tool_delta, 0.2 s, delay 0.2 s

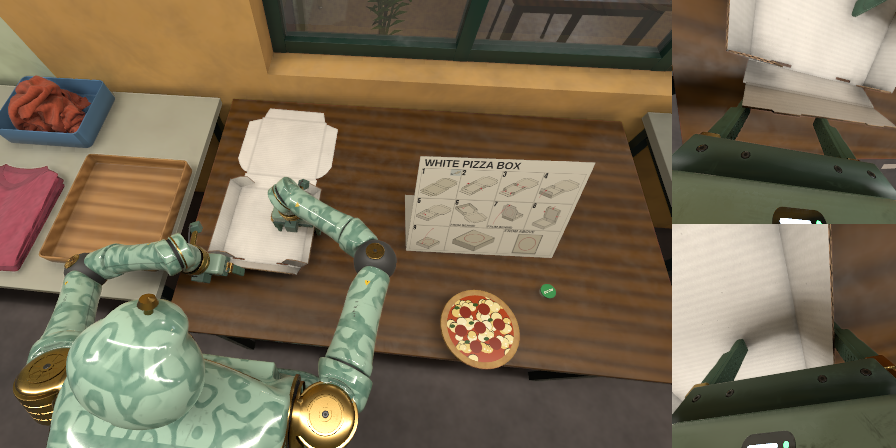R -141 980 450, 4 100 1, 99 -4 -14, 110. L -328 909 298, 19 97 14, 98 -17 -14, 88. Base. Camera 997, -3 90 43, 100 3 0

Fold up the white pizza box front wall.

R496495512495498498479 L546461517471485515522 B500500500
